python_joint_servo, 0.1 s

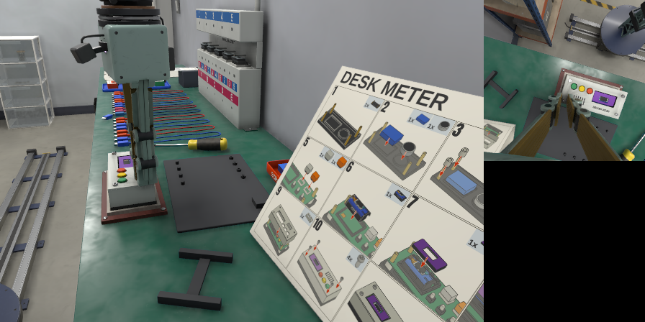R joints -17 42 103 0 35 138, 772 224 80, 0 0 -100, -85 52 0, 15. Torso joints 146. Base. Camera 1214 -178 346, -48 79 -40, 85 52 1
arm.servo_j([-0.293, 0.733, 1.796, 0.000, 0.615, 2.409])
arm.gripper.move(0.015)
torso.move(0.146)
base.move(0.000, 0.000, 0.000)

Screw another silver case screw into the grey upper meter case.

arm.servo_j([-0.293, 0.733, 1.797, -0.001, 0.613, 2.053])
